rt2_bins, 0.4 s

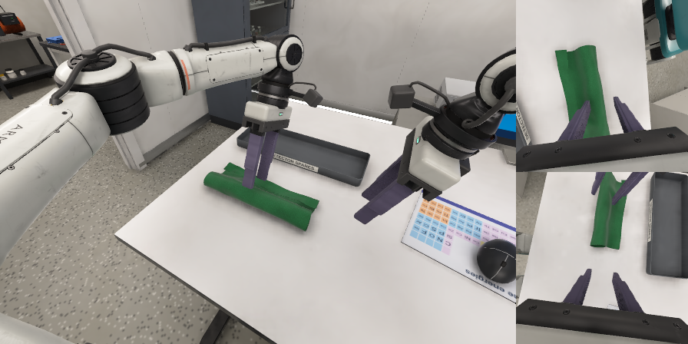R 480 -68 106, 6 29 -96, 98 -19 0, 50. L 504 164 78, -38 7 -92, -90 17 39, 56. Base. Camera 149 29 437, 70 26 -67, 34 -94 0

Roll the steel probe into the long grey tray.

0 128 128 128 128 128 128 155 123 129 91 129 128 131 144 128 128 128
